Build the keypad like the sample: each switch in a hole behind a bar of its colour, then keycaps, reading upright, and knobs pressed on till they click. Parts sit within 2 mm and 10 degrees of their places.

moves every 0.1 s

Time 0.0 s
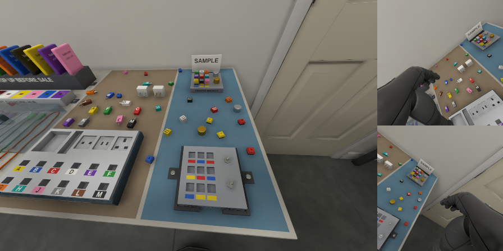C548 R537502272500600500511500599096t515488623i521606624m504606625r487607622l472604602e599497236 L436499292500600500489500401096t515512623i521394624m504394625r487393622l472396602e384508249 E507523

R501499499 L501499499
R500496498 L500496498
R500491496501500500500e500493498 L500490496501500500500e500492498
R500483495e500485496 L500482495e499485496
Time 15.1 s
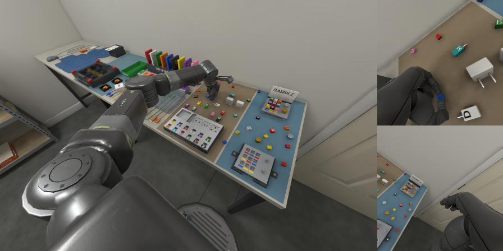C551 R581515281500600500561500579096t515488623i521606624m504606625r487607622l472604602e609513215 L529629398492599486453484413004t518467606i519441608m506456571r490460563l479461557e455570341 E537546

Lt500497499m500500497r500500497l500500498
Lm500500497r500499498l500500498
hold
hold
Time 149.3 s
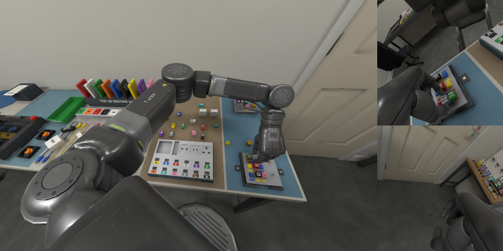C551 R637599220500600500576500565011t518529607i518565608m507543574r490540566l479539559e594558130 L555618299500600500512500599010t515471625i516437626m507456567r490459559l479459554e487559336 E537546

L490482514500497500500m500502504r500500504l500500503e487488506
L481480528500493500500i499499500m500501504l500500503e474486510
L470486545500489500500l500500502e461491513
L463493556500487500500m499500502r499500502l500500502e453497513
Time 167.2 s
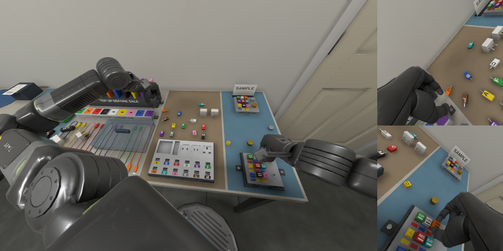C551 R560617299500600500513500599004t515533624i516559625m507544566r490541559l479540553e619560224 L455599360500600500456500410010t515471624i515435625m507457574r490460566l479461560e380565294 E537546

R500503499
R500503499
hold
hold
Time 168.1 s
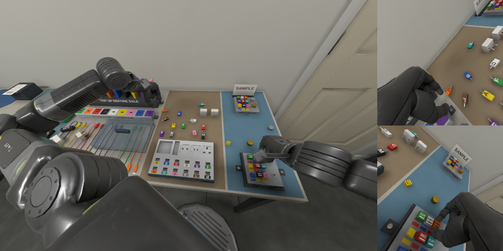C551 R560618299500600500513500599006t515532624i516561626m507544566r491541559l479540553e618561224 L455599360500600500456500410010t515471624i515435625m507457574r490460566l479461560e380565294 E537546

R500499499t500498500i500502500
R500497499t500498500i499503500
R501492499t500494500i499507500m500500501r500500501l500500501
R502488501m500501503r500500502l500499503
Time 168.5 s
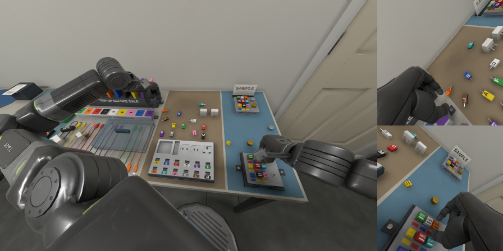C551 R560617299500600500513500599012t515528624i515565626m507544567r491540559l479540554e619561224 L455599360500600500456500410010t515471624i515435625m507457574r490460566l479461560e380565294 E537546

R508483510500501500500i500505500m500501504l500499504
R516483521500502500500m500501504r500500502l500499504e498486505
R527488537500503500500r500500502l500500504e496489509
R535495548500504500500m500500502l500500502e493496515
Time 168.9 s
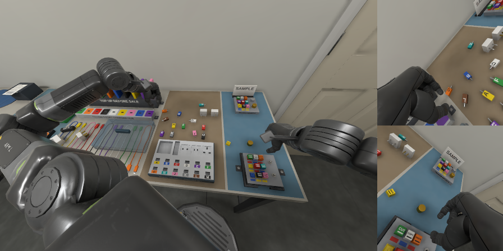C551 R568612309500600500516500599017t515525624i515569626m507545571r491540562l478539558e618557226 L455599360500600500456500410010t515471624i515435625m507457574r490460566l479461560e380565294 E537546

R539503555500505501500m500500502r499500502l501500502e490503520
R539508555500505500500r499500502e488506523
R536512550501504500500m500500502e486508524
R531516542501504500500r500500502e486510522
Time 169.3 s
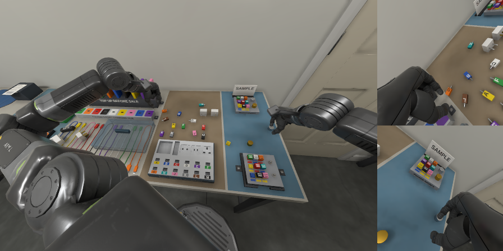C551 R583615330500600499522501598017t515525624i515569626m507544573r490540564l479539560e613558234 L455599360500600500456500410010t515471624i515435625m507457574r490460566l479461560e380565294 E537546

R523518530r500500502
R514518518m499499501
R507517508501501499500
R503514502
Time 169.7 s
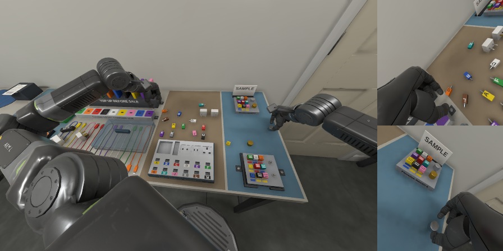C551 R588622337500600499524501597016t515525624i515569626m506544574r490540566l479539560e610563240 L455599360500600500456500410010t515471624i515435625m507457574r490460566l479461560e380565294 E537546

R500510499
R500507499
R500503499
hold
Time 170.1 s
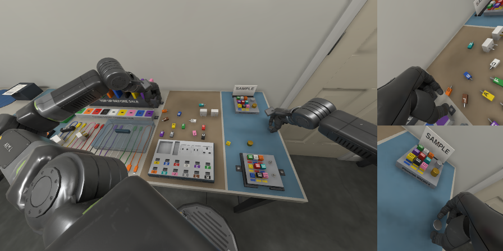C551 R588625337500600500525500597016t515525624i515569626m506544574r490540566l479539560e609565240 L455599360500600500456500410010t515471624i515435625m507457574r490460566l479461560e380565294 E537546

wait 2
Rt500505500i500494500
hold
Ri500494500
Rt500504500i500494500
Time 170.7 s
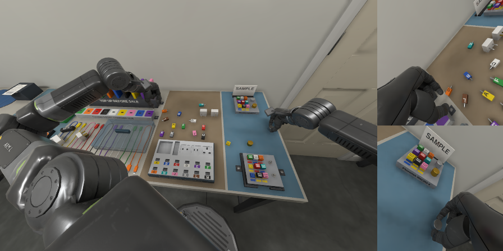C551 R588625337500600500525500597010t515529624i515564626m506543574r490540566l479539560e609565240 L455599360500600500456500410010t515471624i515435625m507457574r490460566l479461560e380565294 E537546

Rt500501500i500496499
Rt501505499i501493498m500500498r500500498l500500498
Rt501506498i501494498m501500497r500500497l500500497
Rt501509498i501493498
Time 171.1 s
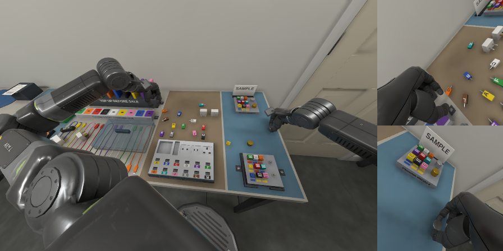C551 R588625337500600500525500597009t515529625i516562626m506544573r490540564l479539558e609565240 L455599360500600500456500410010t515471624i515435625m507457574r490460566l479461560e380565294 E537546

Rm500500497r500500497l501500497
Rt501507498m500500497r500500497
Rm500500497l501501498
hold
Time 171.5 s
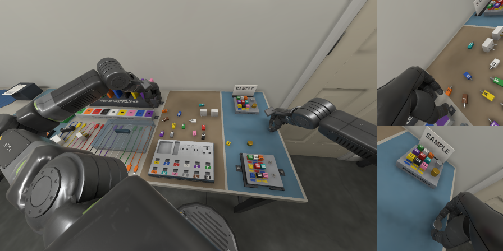C551 R588625337500600500525500597008t515529624i516562626m506544569r490540561l479539556e609565240 L455599360500600500456500410010t515471624i515435625m507457574r490460566l479461560e380565294 E537546

Rt500507499m500500497r500501498l500501498
R500498499
R500497499
R500496499
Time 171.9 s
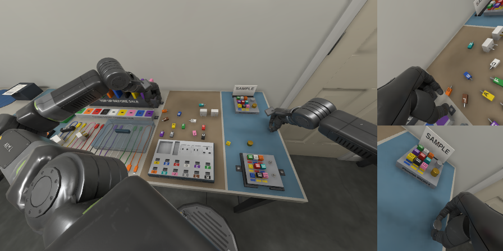C551 R588625337500600500525500597009t515529625i516562626m507544566r490541559l479540554e609565240 L455599360500600500456500410010t515471624i515435625m507457574r490460566l479461560e380565294 E537546

R500493498
R499488495
R494482484500499500500
R488478471500497500500
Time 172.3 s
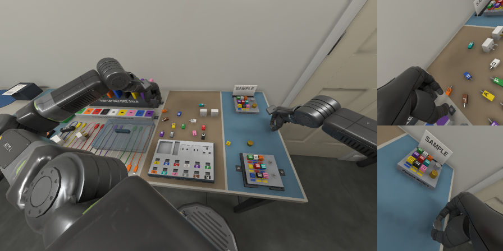C551 R587622336500600500524500597009t515529625i516562626m507544566r490541559l479540554e611563238 L455599360500600500456500410010t515471624i515435625m507457574r490460566l479461560e380565294 E537546

R481478456500496500500e518485472
R476480445500496501500e519485467
R473484438500495501500e518489464
R473489437499495500500e516494465
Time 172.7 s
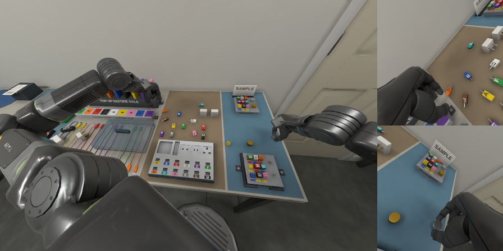C551 R579614319500600501520499598009t515529625i516562626m507544566r490541559l479540554e618558225 L455599360500600500456500410010t515471624i515435625m507457574r490460566l479461560e380565294 E537546

R477495445499495500500e511497472
R481500456e508500478
R487505470499498501500e505503485
R491508480499498501500e503505491
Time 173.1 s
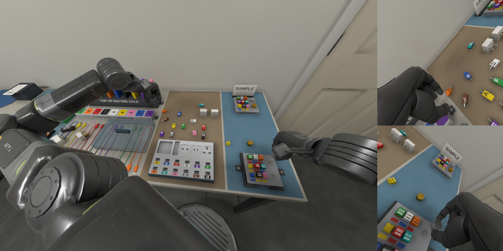C551 R570613298500600500514499599009t515529625i516562626m507544566r490541559l479540554e622558216 L455599360500600500456500410010t515471624i515435625m507457574r490460566l479461560e380565294 E537546

R496510489e501505496
R499509495
R501505499500500500500
hold
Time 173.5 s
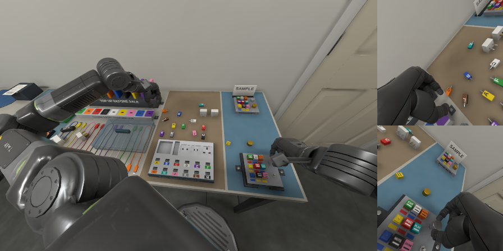C551 R569616295500600500513500599009t515529625i516562626m507544566r490541559l479540554e622559215 L455599360500600500456500410010t515471624i515435625m507457574r490460566l479461560e380565294 E537546

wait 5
R501500500
hold
hold
hold
hold
R500500500
R500502500
